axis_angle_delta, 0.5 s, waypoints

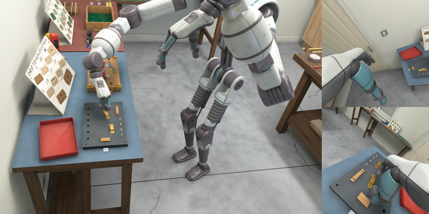R 739 -42 864, -1 1 -100, 10 99 1, 22, tips 24 29 134, 25 88 135, 8 55 93. L 646 427 1414, 0 0 -100, -100 0 0, 119, tips 21 14 152, 30 -130 154, 6 -130 154. Base. Camera 1180 1109 1906, -45 -63 -64, -86 51 10

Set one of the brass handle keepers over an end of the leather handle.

right position: 0.4 1.0 -1.8; rotation: -0.36 -0.84 0.40 0.3; gripper: 2.2; thumb: 0.0 0.0 0.0; index: 0.0 0.0 0.0; middle: 0.0 0.0 0.0
left position: 0.0 0.0 0.0; rotation: -0.85 -0.51 -0.09 0.1
base: 0.0 0.0 0.0
